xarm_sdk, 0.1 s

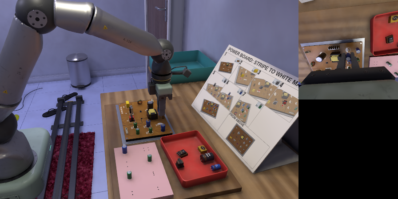R 571 28 92, 0 0 -100, 0 -100 0, 15. Base. Camera 381 -693 561, 17 85 -49, 98 -21 -1
arm.set_servo_cartesian([571.1, 28.3, 92.4, -179.7, -0.1, 0.0])
arm.set_gripper_position(117)
base.move(0.0, 0.0, 0.0)

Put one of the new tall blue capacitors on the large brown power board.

arm.set_servo_cartesian([571.1, 28.3, 88.4, -179.7, -0.1, 0.0])
arm.set_gripper_position(102)
base.move(0.0, 0.1, 0.0)
